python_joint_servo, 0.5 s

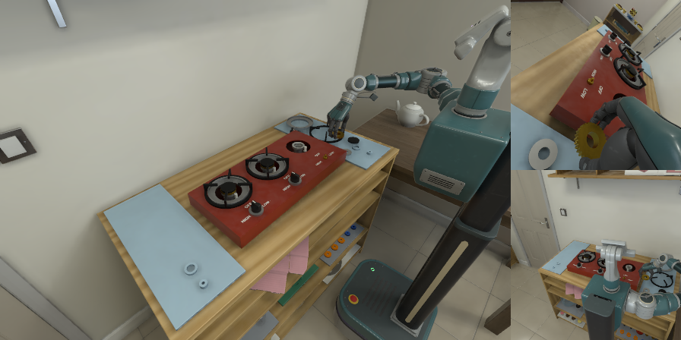R joints 89 60 -90 108 114 -62 -45, 473 -127 962, 0 0 -100, 8 100 0, 48, tips 15 15 124, 24 78 126, 6 77 126, -10 42 56, -22 42 51. Torso joints 662. Base. Camera 15 862 1558, 57 -55 -61, -72 -69 -4
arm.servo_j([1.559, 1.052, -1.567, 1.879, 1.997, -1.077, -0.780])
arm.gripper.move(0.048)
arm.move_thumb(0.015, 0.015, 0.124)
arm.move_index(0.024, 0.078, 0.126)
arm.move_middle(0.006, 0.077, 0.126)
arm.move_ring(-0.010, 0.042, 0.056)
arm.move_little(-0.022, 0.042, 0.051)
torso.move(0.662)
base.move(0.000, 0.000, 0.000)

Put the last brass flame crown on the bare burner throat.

arm.servo_j([1.583, 0.709, -1.578, 1.621, 1.959, -1.037, -0.672])
arm.gripper.move(0.033)
arm.move_thumb(0.016, 0.029, 0.122)
arm.move_index(0.023, 0.069, 0.125)
arm.move_middle(0.006, 0.070, 0.124)
arm.move_ring(-0.010, 0.044, 0.055)
arm.move_little(-0.021, 0.041, 0.051)
torso.move(0.664)
